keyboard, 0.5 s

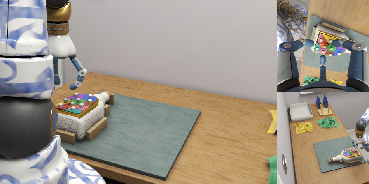R -203 305 794, 0 100 -1, 55 1 83, 53, tips 0 -34 137, 30 17 137, -30 17 138. Base. Camera 456, 2 36 93, 100 -5 0

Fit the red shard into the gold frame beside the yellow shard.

> a4 r54 w25 z13 thumb 0 -1 2 index 1 1 1 middle -1 1 2
